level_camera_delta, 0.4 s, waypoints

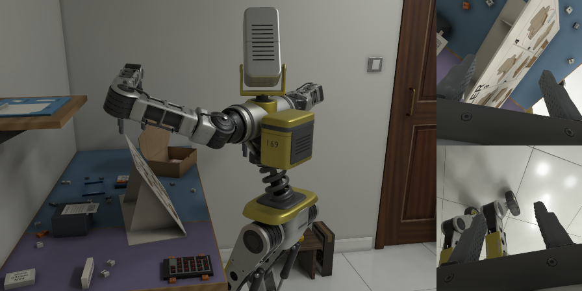R 143 568 1755, 0 100 0, 78 0 62, 60. L -319 368 1442, -11 98 14, 78 0 62, 79. Base. Camera 685, 0 29 96, 100 1 0

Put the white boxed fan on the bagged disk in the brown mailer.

R500500500500501500500 L500500500 B509501632
